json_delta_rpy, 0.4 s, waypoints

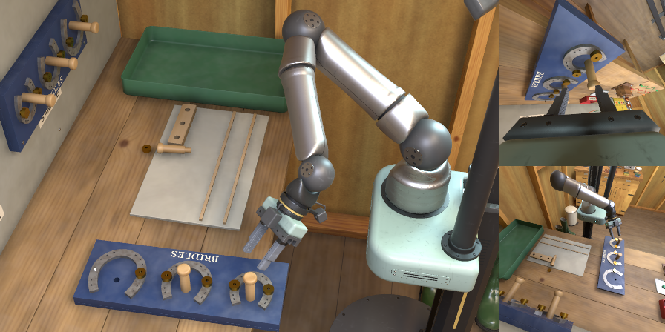R 377 305 120, 48 51 -72, -66 75 9, 51. Base. Camera 193 1322 1373, 14 -71 -69, -98 -19 0

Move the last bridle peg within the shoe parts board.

{"arm": {"position": {"x": 52.9, "y": -63.5, "z": 1.9}, "rotation": {"roll": 8.6, "pitch": 15.9, "yaw": -10.5}, "grip": 0.62}}
